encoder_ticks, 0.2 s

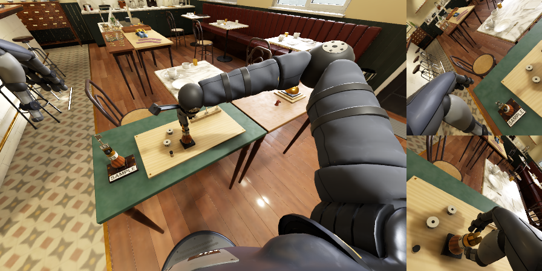R joints 109 31 -110 112 63 -70 88, 539 -74 943, 0 -1 -100, 100 2 0, 30, tips 14 23 124, 24 67 126, 6 69 125, -10 43 56, -22 42 51. L joints 116 55 -73 114 87 -100 59, 468 217 1174, 0 0 -100, -100 0 0, 96, tips 15 12 123, 21 -106 124, 4 -106 125, -13 -107 122, -28 -104 102. Torso joints 627. Base. Camera 126 -24 1337, 64 -20 -74, -30 -95 0
3288,2397,796,3326,2768,1253,3048,30,14,23,124,24,67,126,6,69,125,-10,43,56,-22,42,51,3366,2669,1215,3350,3041,915,2716,96,15,12,123,21,-106,124,4,-106,125,-13,-107,122,-28,-104,102,627,0,0,2048

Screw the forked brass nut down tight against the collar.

3292,2470,776,3321,2825,1455,2730,31,14,24,124,24,70,125,6,69,125,-10,42,60,-22,40,55,3365,2670,1214,3351,3040,915,2716,96,15,12,123,21,-106,124,4,-106,125,-13,-107,122,-28,-104,102,627,0,0,2048
